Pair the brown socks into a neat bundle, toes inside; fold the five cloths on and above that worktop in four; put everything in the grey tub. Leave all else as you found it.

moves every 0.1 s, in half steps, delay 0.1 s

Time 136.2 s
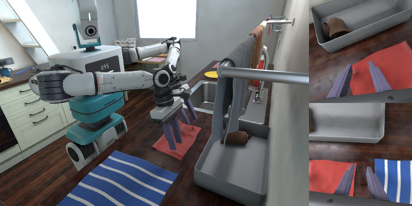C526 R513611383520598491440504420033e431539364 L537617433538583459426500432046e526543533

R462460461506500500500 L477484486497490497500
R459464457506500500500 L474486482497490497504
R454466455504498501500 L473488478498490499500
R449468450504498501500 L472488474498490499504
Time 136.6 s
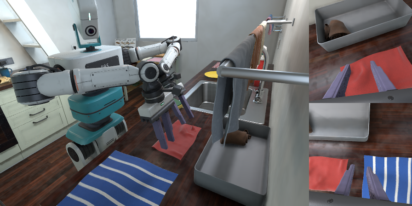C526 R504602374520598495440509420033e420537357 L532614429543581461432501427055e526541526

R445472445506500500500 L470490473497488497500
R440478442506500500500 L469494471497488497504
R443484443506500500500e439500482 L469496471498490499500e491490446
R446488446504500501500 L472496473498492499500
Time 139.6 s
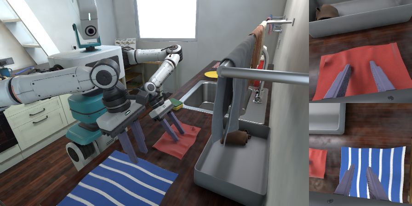C526 R483595353520598502441514421033e395538348 L522631422552578465445500417054e525550504

hold
hold
L501504502500500500495
hold
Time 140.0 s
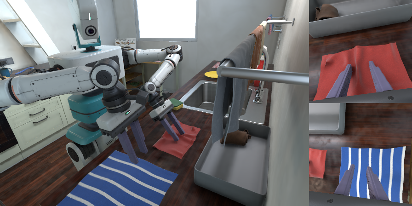C526 R483595353520598502441514421033e395538348 L522631422552579466445500417043e525550504

hold
L500504500501498502494
hold
hold
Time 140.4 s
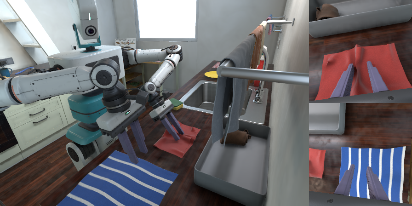C526 R483595353520598502441514421033e395538348 L522631422552579466445500416037e525550504

L499504502502500499495
hold
hold
L500504500501500502494
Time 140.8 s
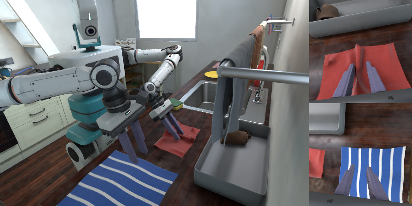C526 R483595353520598502441514421033e395538348 L522631422552578466445500416032e525550503

hold
hold
L501504502500500500494
hold
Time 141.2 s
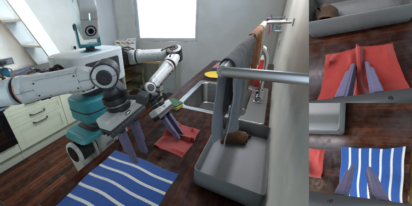C526 R483595353520598502441514421033e395538348 L522631422552579466445500416020e525550504

hold
L501504502502500501495
hold
hold
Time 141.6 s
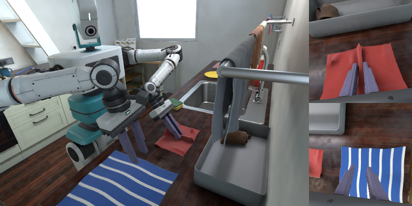C526 R483595353520598502441514421033e395538348 L522631422552579466445500416015e525550504

L500504500500500500492
L500504500500500500492
hold
hold
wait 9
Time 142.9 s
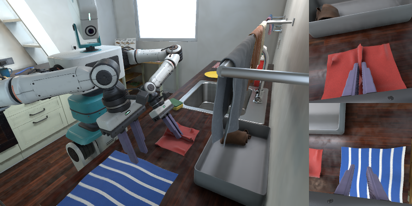C526 R483595353520598502441514421033e395538348 L522631422552578466445500416009e525550504

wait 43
L498492501
L498480501
L502464499
L502452499
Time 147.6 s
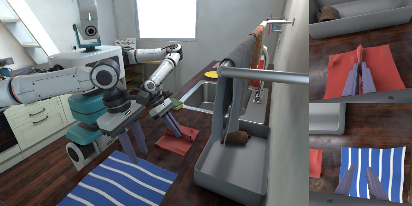C526 R483595353520598502441514421033e395538348 L522628422552579466445500416009e525549504

L502446499
L501442498
L503442497
L503440497
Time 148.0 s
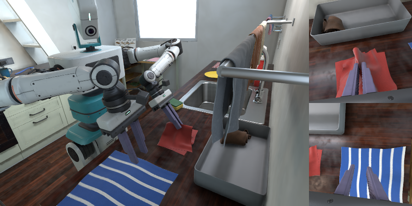C526 R483595353520598502441514421033e395538348 L522615421552579466445500416008e524543506

L507438494
L509438489
L514438484
L515440479
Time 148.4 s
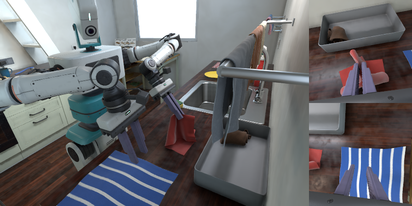C526 R483595353520598502441514421033e395538348 L524602420552579466445500416008e523536508

L518448476
L520456474
L521464471
L524472468500502500500
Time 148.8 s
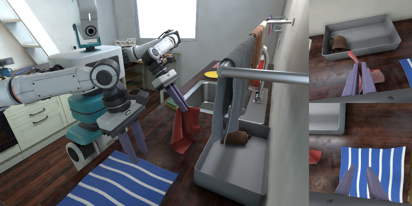C526 R483595353520598502441514421033e395538348 L528591414552579466445500416008e522531507

L529478463
L534480457
L537482454499502498500
L539484452
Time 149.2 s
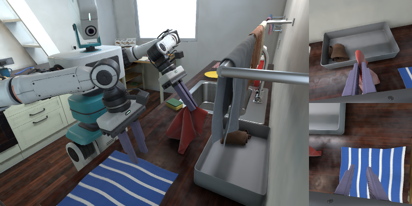C526 R483595353520598502441514421033e395538348 L535586406551579466444500417008e520530502

L542486451498502501500
L542488451498502501500
L543492453
L542498455499502498500
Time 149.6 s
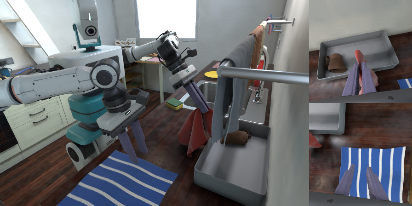C526 R483595353520598502441514421033e395538348 L545583395550579465443500418008e518531494

L540504458
L541506460
L541510460
L539514460
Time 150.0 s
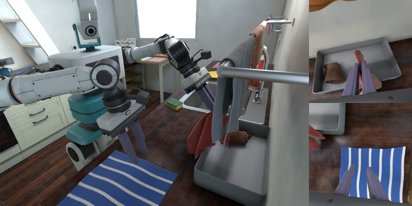C526 R483595353520598502441514421033e395538348 L554584386550579465442500418008e514535485

L537518461
L534518466
L528516474
L520512482
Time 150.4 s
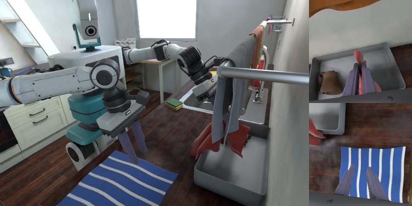C526 R483595353520598502441514421033e395538348 L562588378550579465442500418008e508540475

L510506491
hold
L502498499
hold
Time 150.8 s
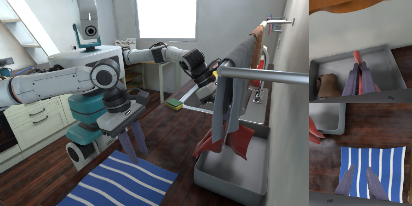C526 R483595353520598502441514421033e395538348 L564589376550579465442500418008e505542471

hold
hold
hold
hold
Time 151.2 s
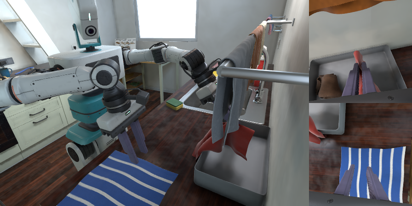C526 R483595353520598502441514421033e395538348 L564589376550579465442500418008e505542471

hold
hold
hold
L493490506
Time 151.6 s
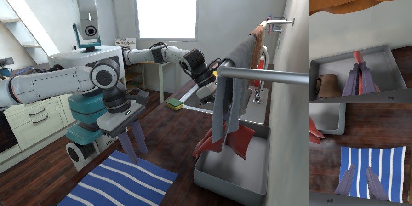C526 R483595353520598502441514421033e395538348 L564589376551579465442500418008e505542471

L487478514
L481468522
L474464526
L469460531
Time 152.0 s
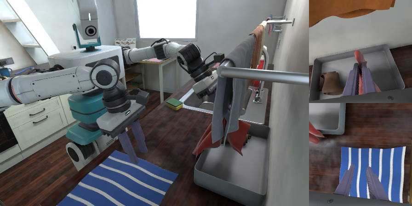C526 R483595353520598502441514421033e395538348 L561583380551578464442500418008e508539475

L464462537
L463474539
L461486540503502503500
L461492540
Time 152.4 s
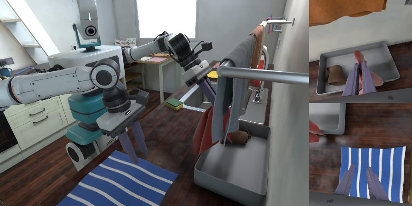C526 R483595353520598502441514421033e395538348 L553577388551578464442500418008e513532485

L459494540504500505500
L460496542504500505500
L458496545504502505500
L456498545504502505500
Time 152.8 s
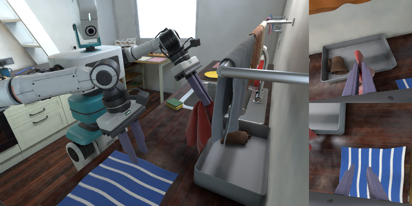C526 R483595353520598502441514421033e395538348 L543575397548581465441500419008e516529494

L456498543504500505500e505482532
L456498545504500505500
L455498546504502505500
L455498548504502505500
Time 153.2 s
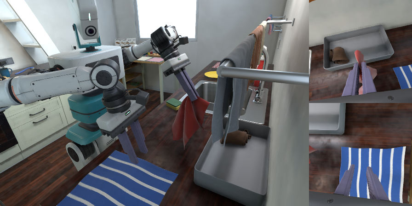C526 R483595353520598502441514421033e395538348 L534574407545583466441500420008e518525502

L454498550505500505500
L451500549
L451500549503500503500
L455500548504502505500
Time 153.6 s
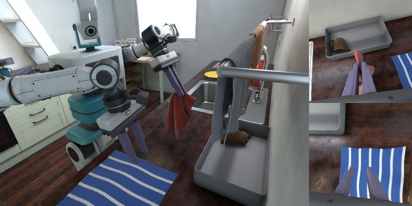C526 R483595353520598502441514421033e395538348 L523574418543584468440500420008e519523509

L460500542504502505500
L466500534503500503500
L474500526
L487502514502500501500
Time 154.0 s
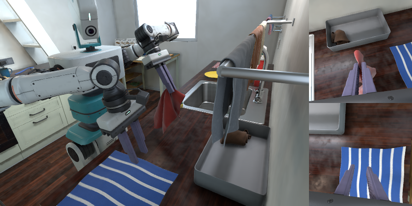C526 R483595353520598502441514421033e395538348 L514574426540586469440500420008e519522515

hold
hold
hold
hold
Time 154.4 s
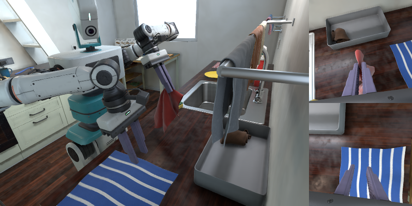C526 R483595353520598502441514421033e395538348 L513574427540586470439500420008e519522515

hold
hold
hold
hold
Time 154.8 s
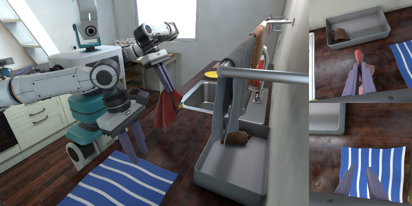C526 R483595353520598502441514421033e395538348 L513574427540587470439500420008e519522515

hold
hold
hold
hold
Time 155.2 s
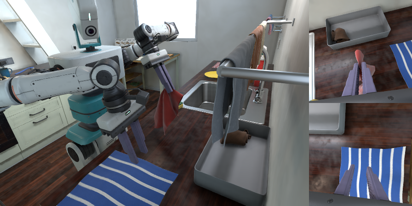C526 R483595353520598502441514421033e395538348 L513574427540587470439500420008e519522515

hold
hold
hold
hold
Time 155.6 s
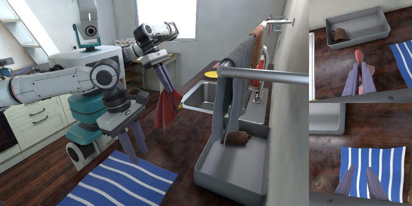C526 R483595353520598502441514421033e395538348 L513574427540587470439500420008e519522515

hold
hold
hold
hold
